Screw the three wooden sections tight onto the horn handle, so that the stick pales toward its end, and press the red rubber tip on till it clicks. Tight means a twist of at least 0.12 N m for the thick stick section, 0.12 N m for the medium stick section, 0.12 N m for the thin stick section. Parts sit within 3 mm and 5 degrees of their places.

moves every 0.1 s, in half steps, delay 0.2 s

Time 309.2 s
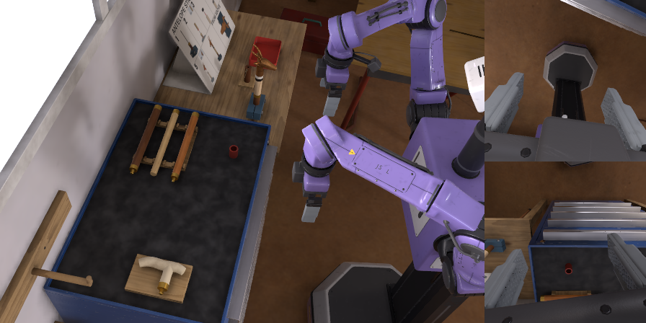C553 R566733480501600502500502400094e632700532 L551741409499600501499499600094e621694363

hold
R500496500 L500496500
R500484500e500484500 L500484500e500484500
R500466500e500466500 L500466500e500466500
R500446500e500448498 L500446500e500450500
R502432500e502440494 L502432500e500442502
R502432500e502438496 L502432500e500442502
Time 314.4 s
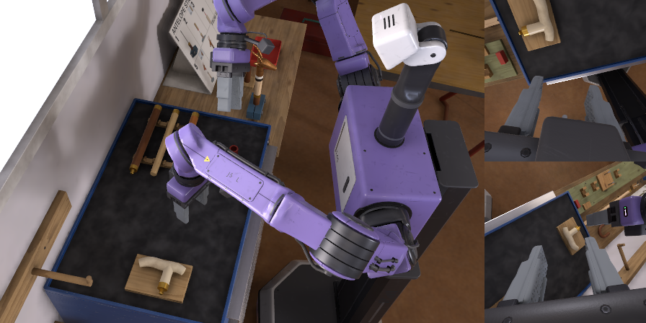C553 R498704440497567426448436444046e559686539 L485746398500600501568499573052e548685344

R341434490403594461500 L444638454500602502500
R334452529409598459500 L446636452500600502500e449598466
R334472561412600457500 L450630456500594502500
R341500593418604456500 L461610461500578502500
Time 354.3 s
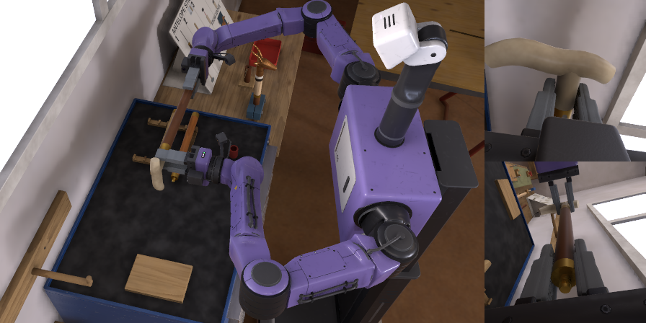C553 R475749500481501402498400499023e569737567 L462748441402502519497400497025e523728348

hold
hold
L502498500500500502515
L502498500500500502505
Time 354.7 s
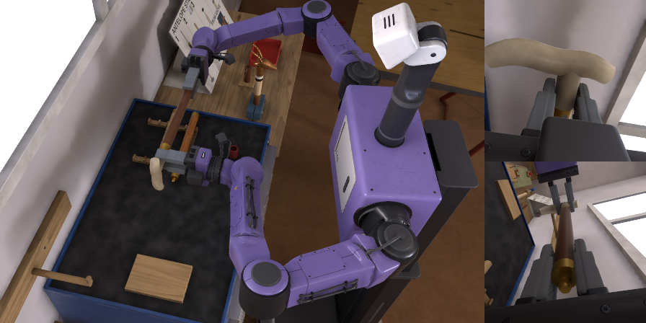C553 R475749500481501402497400499023e569737567 L462748441402501520498400496025e523728348

R500496498
R499498488 L502500506
R496500476 L503498514
R492498452 L506498526
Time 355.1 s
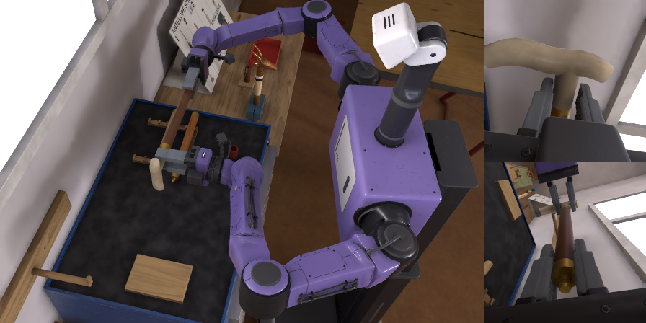C553 R475749500481501402496400499023e569737567 L462748441402501520499400497030e523728348

R489498433 L509498535
R485498415 L512498547
R481498405 L512498553
R478498403 L512500555
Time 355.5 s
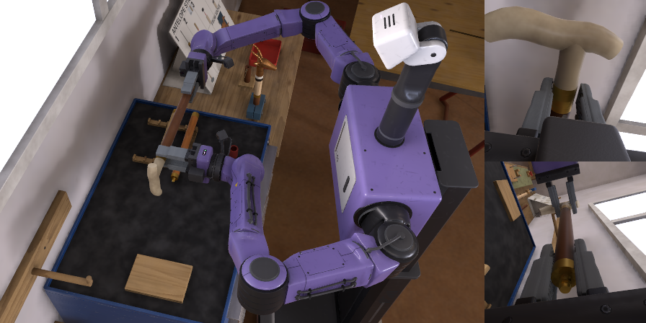C553 R473749493480502402496400499023e566739566 L463748444402501519499400496030e521728353

R481498407 L512500555
R486500423 L510500545e489508545
R491498442 L509498533e493508533
R495496466e483518489 L506498520
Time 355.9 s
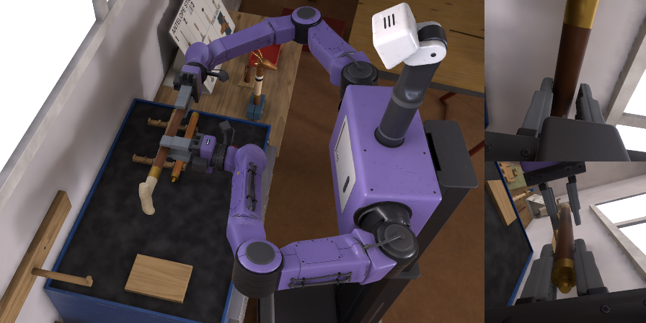C553 R470749478480502402496400499023e559742563 L465748453402501519499400496030e519728361

R499496482e489514493
L502500504
hold
hold
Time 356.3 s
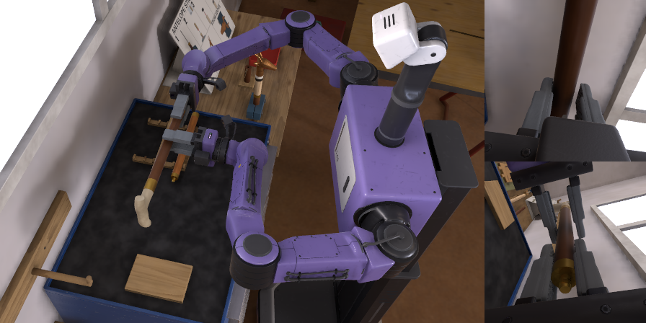C553 R469749473481502402496400499023e557743562 L465748456402501519499400496030e519729363

L502500500500500500470
hold
hold
L500498500
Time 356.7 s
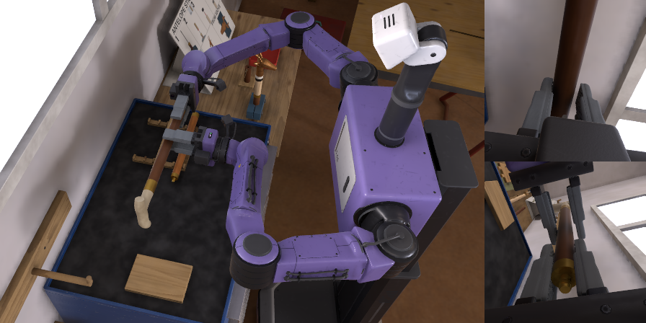C553 R469749472481502402496400499023e557744562 L465748456402501519499400496023e519729363

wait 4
L502496498
hold
hold
hold
R500500502498500500523
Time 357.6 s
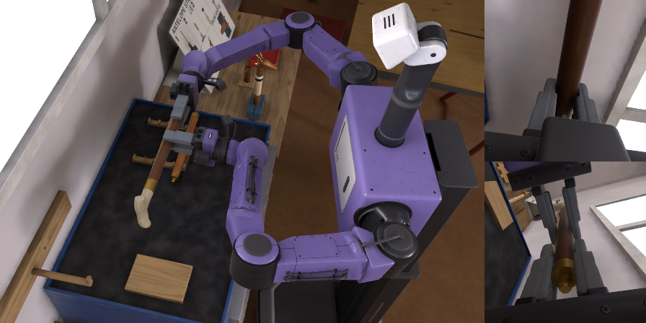C553 R469749472481501402496400499023e557744562 L465748456402501519498400497023e519729363

hold
hold
hold
R502500500500500504500 L500498498
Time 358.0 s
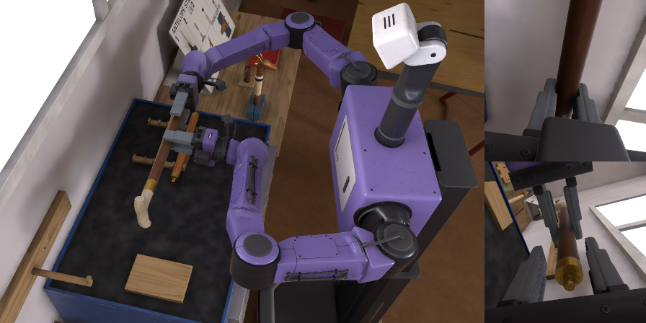C553 R469749473481501402496400500046e557744562 L465748456402501519498400495023e519729363

R502500502503500514500 L499498488
R503500508506500530500 L494498472
R505502518516500557500 L489498441
R506510528528498578500 L483498411
R507532538558492580500 L479498387
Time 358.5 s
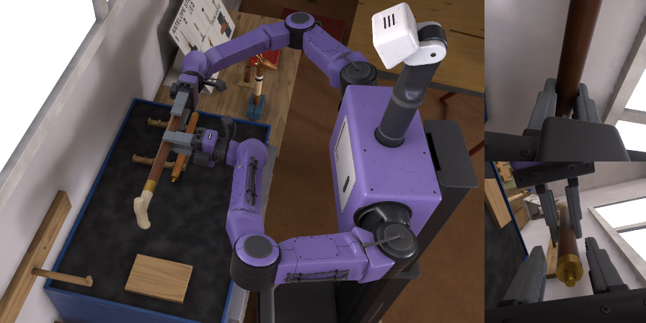C553 R469749473481501402505400498046e558744562 L465748454402501520498400496023e520729359

R508556548587488565500 L476498375
R509572558608482550500 L476500371
R509580565619478539500 L479500379e558510393
R508582572623470531500 L482500401498498500500
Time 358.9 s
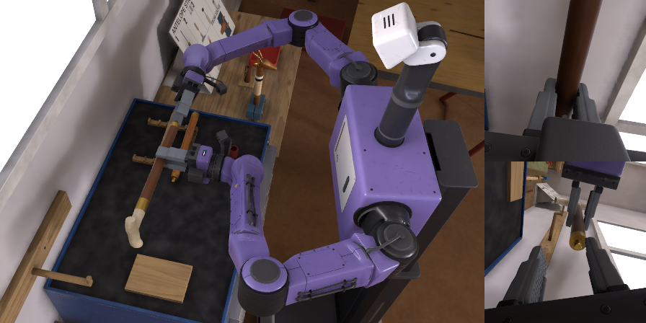C553 R471753478481524405543415470046e560740563 L461748438402501520498400496023e526728342

R506582578624464526500 L486498429
R506580582624458518500e453446470 L493498458
R507576586623452512500e445446460 L496500480
R509572588623446502500
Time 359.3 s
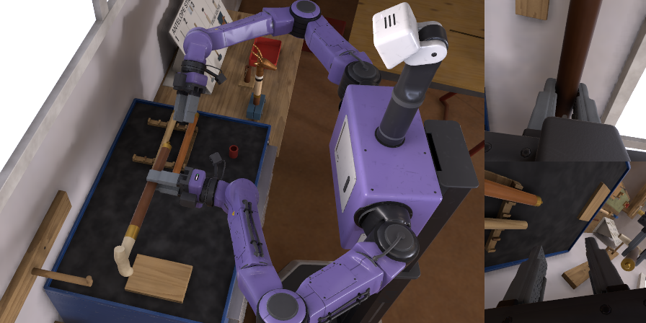C553 R473766486485574434563456437046e556731561 L458748422402501520498400496023e532730331

R511566587622442494500
R513560585619440485500
R513554583616440475500
R512548581612442467500
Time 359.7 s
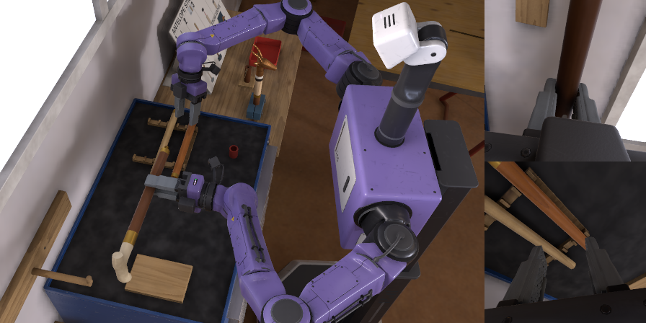C553 R475778498495599488582497443046e546722553 L458748421402501519498400496023e533730331

R512542577605446462500 L500498500
R511530561585458463500
R510520545564470469500
R508510525539482481500
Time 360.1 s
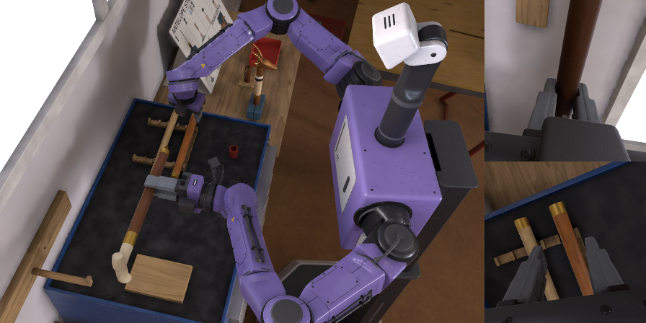C553 R477788510506589545596507473046e535713537 L458748421402501519498400496023e533730331

hold
hold
hold
hold
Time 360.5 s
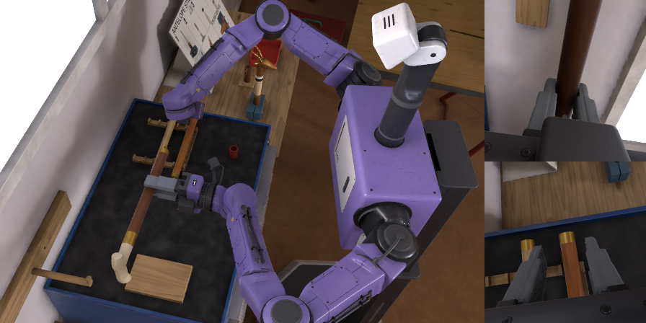C553 R479790514510577564599501484046e531712531 L458748421402501519498400496023e533730331

hold
hold
R500510502
R500520506
R501542510500502498500
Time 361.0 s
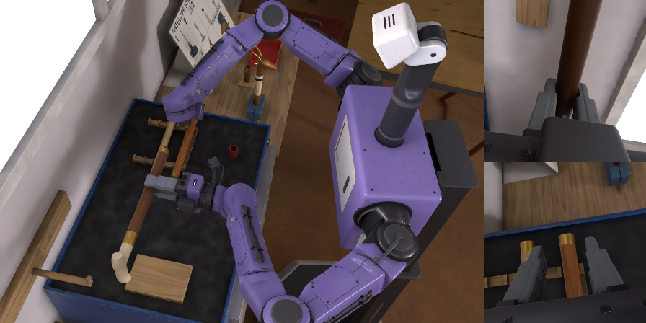C553 R479790514510576564599501484046e531712530 L458748421402501519498400496023e533730331

R501560514
R501564512
R503558510
R503542508
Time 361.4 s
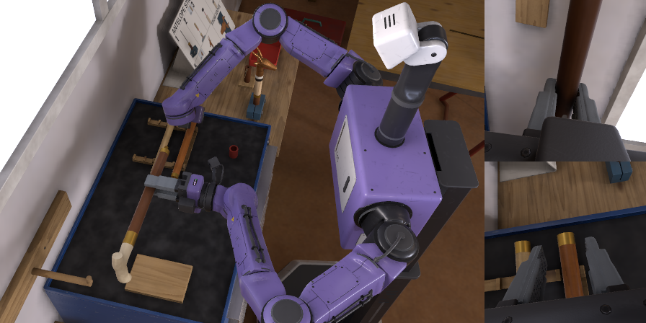C553 R479799516511576564599500483046e530717531 L458748421402501519498400496023e533730331

R502528506 L502498500498500502500
hold
hold
hold
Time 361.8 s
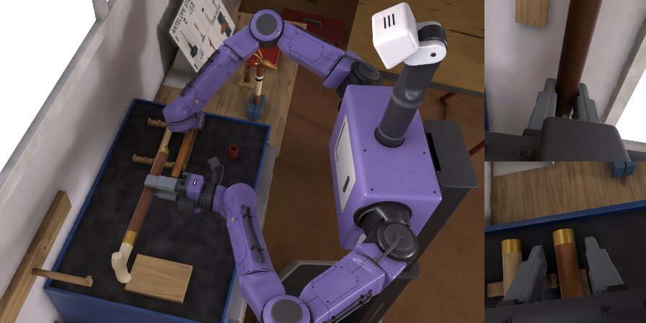C553 R479804517511576564599500483046e529720531 L458748421402501519499400496023e533730331

hold
R502500500502500500460
R502500500502500500460
R502500500500500500460
R500500500500500500490
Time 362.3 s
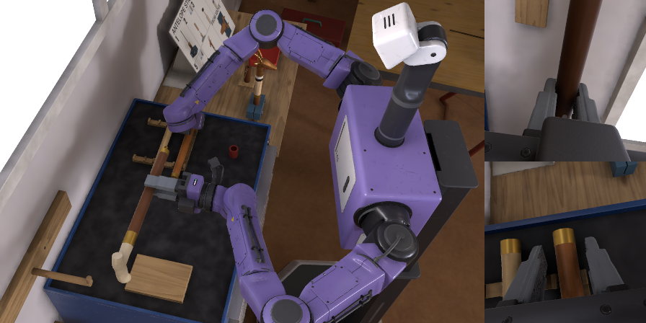C553 R479804517511576564599500483026e529720531 L458748421402501519499400496023e533730331

R500500500500500500490
R500498500500500500490
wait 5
R500484498
R500464496500498500500
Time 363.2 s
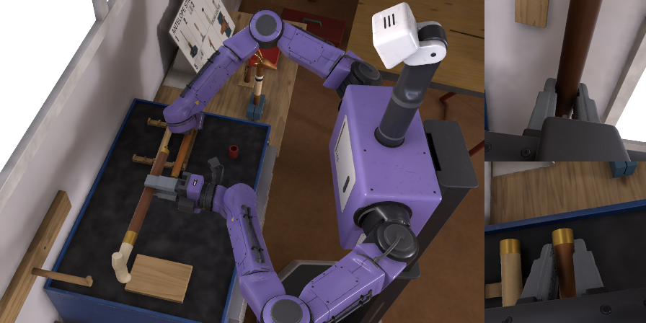C553 R479804517511576564599500483022e529720531 L458748421402501519499400496023e533730331

R498440494500484498500
R495422492500464496500
R493418487499442492500
R490422477499424490500
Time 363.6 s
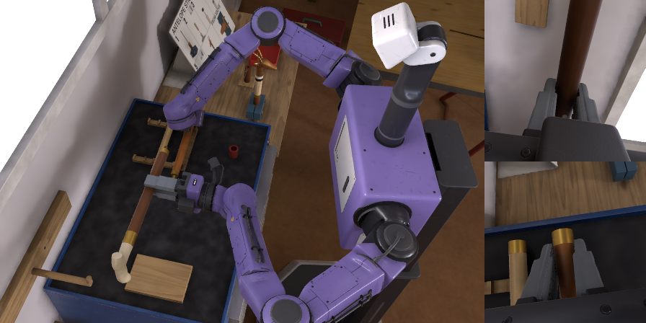C553 R479797516507576565599499490022e530715531 L458748421402501519499400496023e533730331

R487430467501412488500
R485438457503406488500
R482442449505406488500
R481448441505406488500
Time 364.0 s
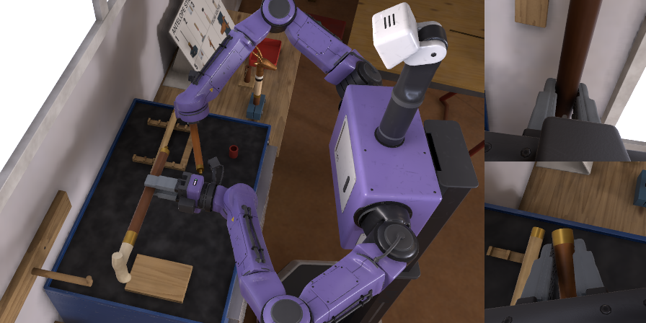C553 R478784512480576562592493539022e536706535 L458748421402500519499400496023e533730331

R481452435507406489500
R483456433507404491500
R483454431510404493500
R485454431510404493500
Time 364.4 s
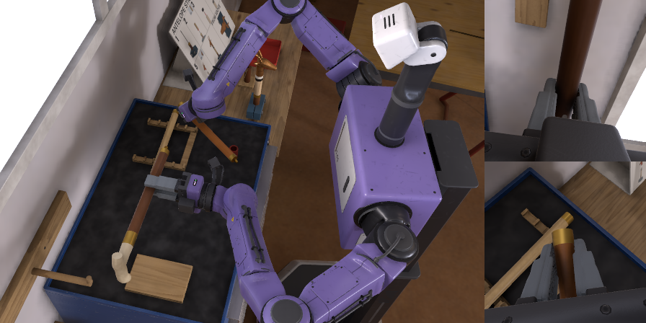C553 R475778505459576551566486574022e541701538 L458748421402500519499400496023e533730331

R486454429511404493500
R486456427512404495500
R488456427512404497500 L500498500498500500500
R488454425512404499500
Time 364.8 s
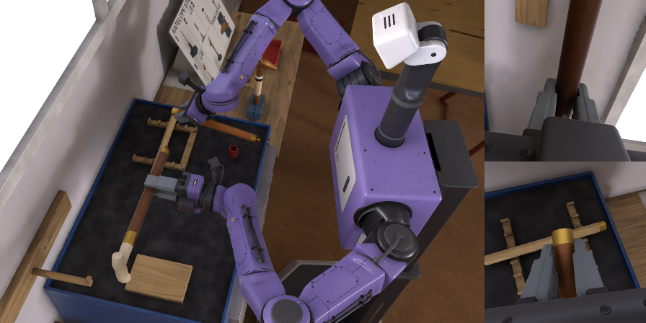C553 R473771495441575529520479596022e547700543 L458748421402500519499400496023e533730331

R490454427512404501500
R494456426510404503500
R494456426510404505500
R496456426510404505500
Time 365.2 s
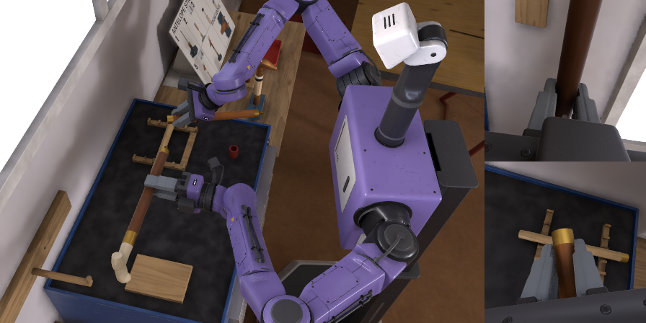C553 R470764485433574501471473592022e552701548 L458748421402501519499400496023e533730331

R496454426511404507500
R496456428509406507500
R498454426507404510500 L502500500
R500454428505406510500
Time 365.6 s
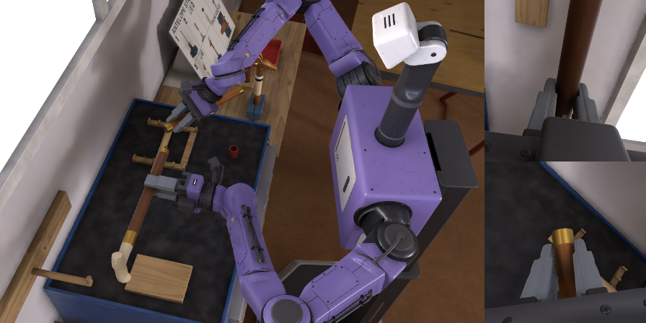C553 R469757475438573472431466564022e554704551 L458748421402501519498400496023e533730331

R501460432503416510500
R499470440501432508500
R498482452500456506500
R497492466
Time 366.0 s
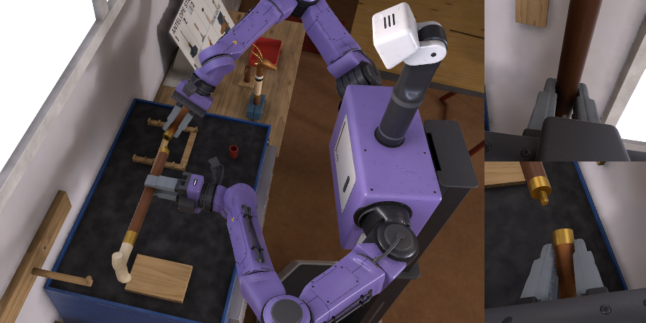C553 R467751464453572448412461526022e550707551 L458748421402501519498400496023e533730331

hold
hold
hold
hold
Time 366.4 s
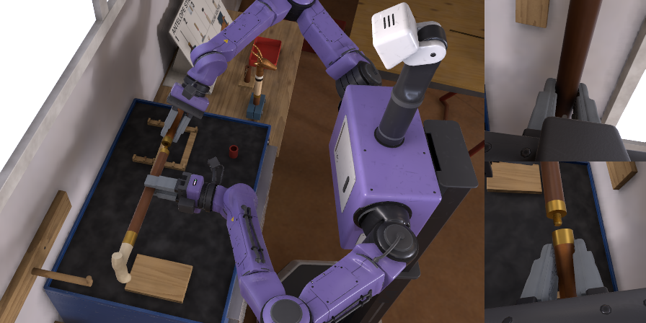C553 R466750460458571444410459517022e548708549 L458748421402501519498400496023e533730331

R502500498
R504500496
R507500491500498500500
R507500489
R505498490
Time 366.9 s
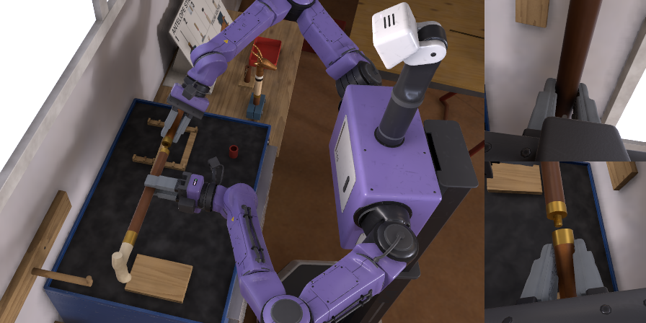C553 R466750459458571444410459517022e548708549 L458748421402501519498400496023e533730331

R501498490
R499498490
R499498490
R499500490
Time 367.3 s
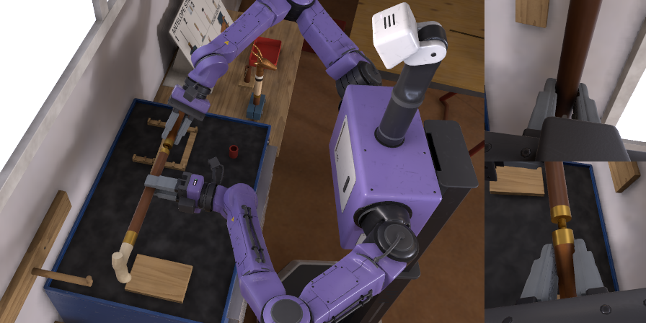C553 R467750458458571443410459516022e547708548 L458748421402501519498400496023e533730331

R499498490
R499498492
R499498492
R499500492
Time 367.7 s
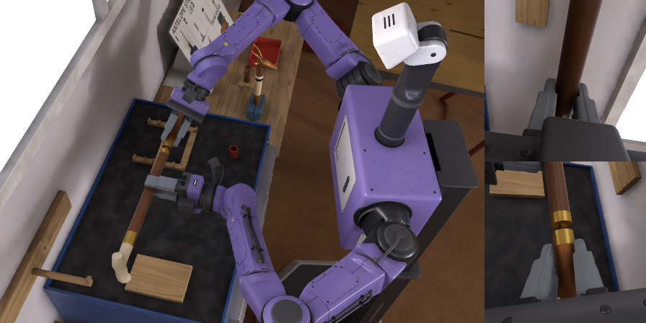C553 R466750456458571443410460516022e546707547 L458748421402501519498400496023e533730331

hold
hold
R502498500 L502498500
R502498502 L502498502
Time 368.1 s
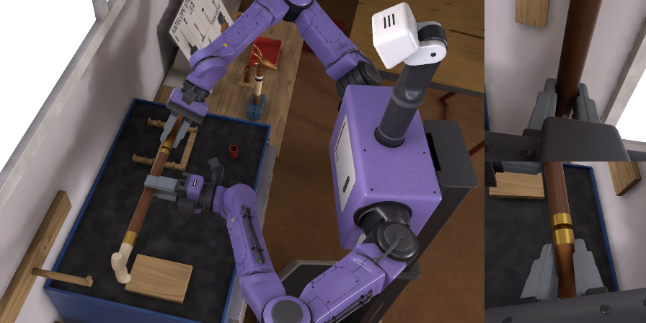C553 R466750456458571443410460516022e546707546 L458748421402501519498400496023e533730330

hold
hold
hold
hold
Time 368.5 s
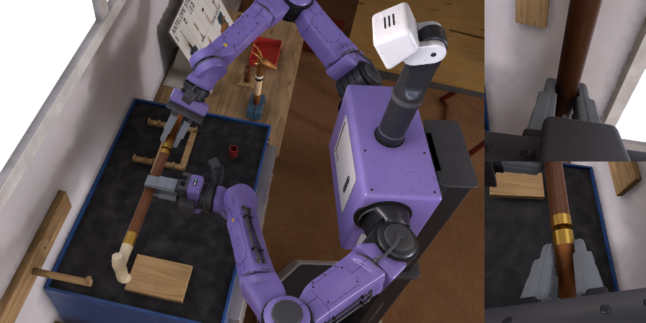C553 R466750456458571443410460516022e546707547 L458748421402501519498400496023e533730330

R502500500497500484500
R504500500494500470500
R504500500491502457500
R504500500488502453500
R504500500488500451500
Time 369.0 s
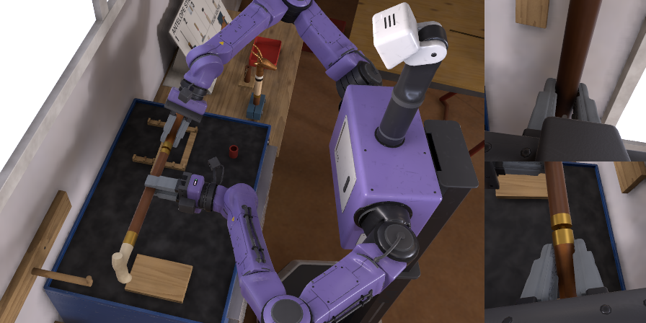C553 R467751456467574441406471517022e544708545 L458748421402501519498400496023e533730331

R506502500488500453521
R506500500491500465500
hold
hold
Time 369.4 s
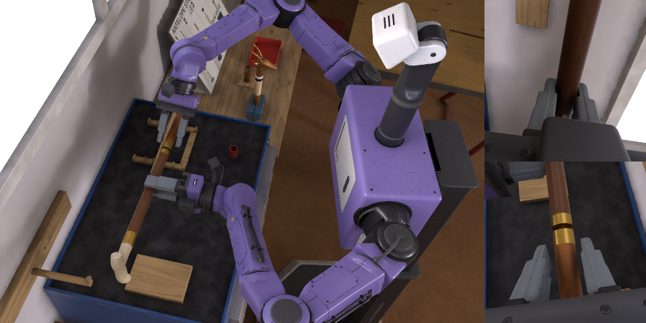C553 R467751456485576437402496518043e540710542 L458748421402501519499400497023e533730330

R502500502
R503500516500500502500
R505502536498500506500 L500498500502500500500
R514502573497500510500
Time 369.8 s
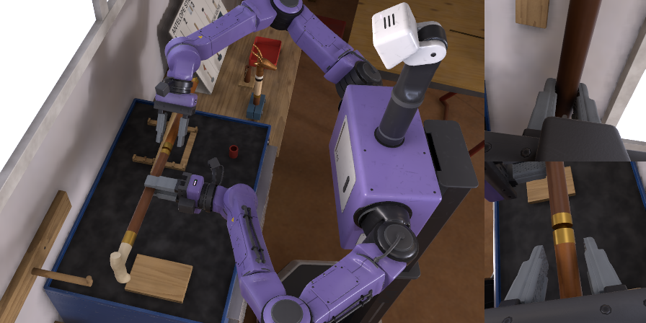C553 R467751456488576436402500518043e539710542 L458748421402501519499400497023e533730330

R523502609495500516500
R531504638494500521500
R536504654492500523500
R539506661492500523500
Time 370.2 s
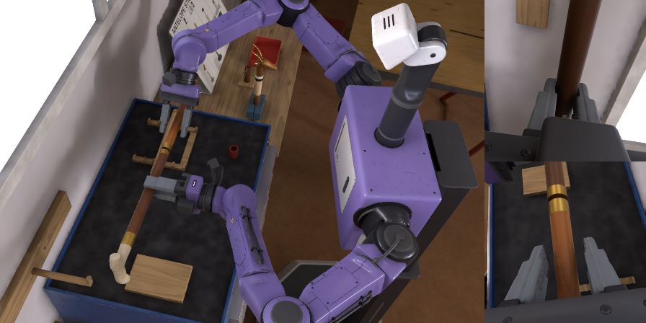C553 R470752472481573434402492519043e548714552 L458748421402501519498400496023e533730330

R538504655490498523500 L502498500
R532502622476488530500
R523500582459476537500
R514498547441468547500
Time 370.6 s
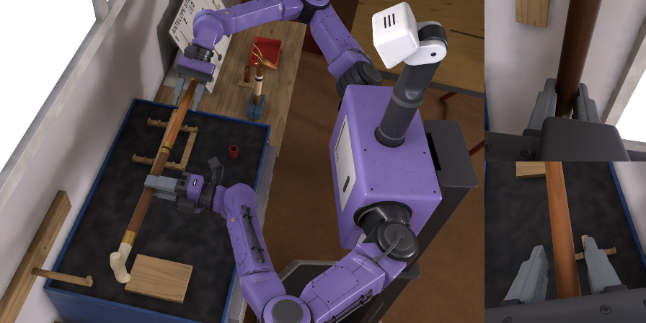C553 R475752493474566430403481518043e566724565 L458748421402501519498400496023e533730330

R506494530432466551500
R504492520428468556500
R501490518430474556500
R501492516440482549500
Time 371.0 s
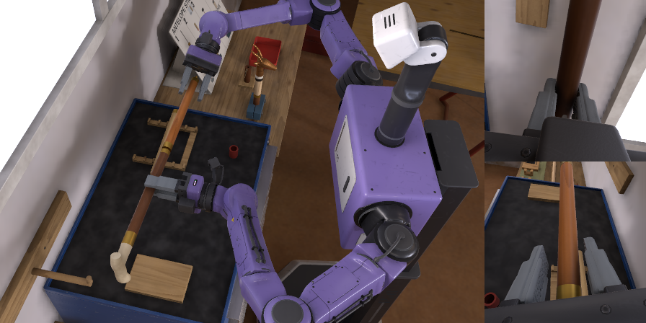C553 R477752499477528407409459510043e574732568 L458748421402501519498400496023e533730330

R499494512455488538500e486530497 Le500500498
R501496508472494522500e492526495
hold
hold
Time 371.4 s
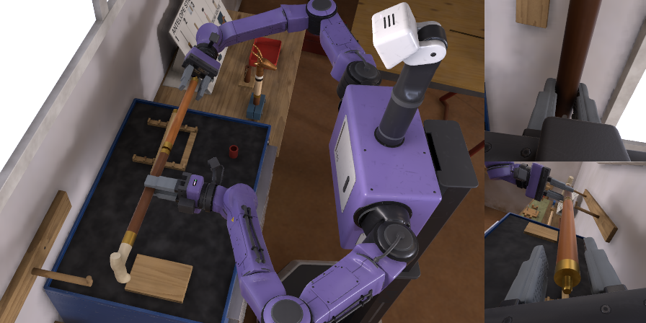C553 R476752500480503402418445515043e572736568 L458748421402501519498400496023e533730330

hold
hold
hold
R500494500
R500490500500500500470
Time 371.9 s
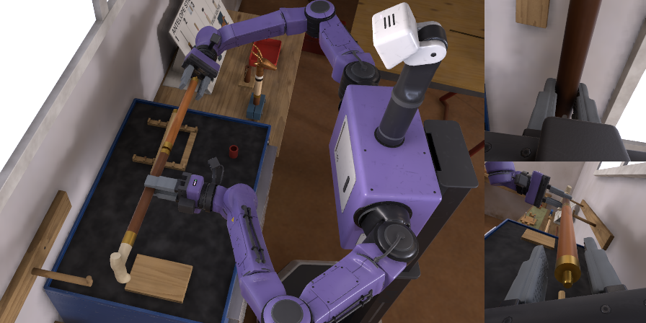C553 R476752500480500402418445517043e572737568 L458748421402501519498400496023e533730330

hold
hold
hold
R500498500499500492500
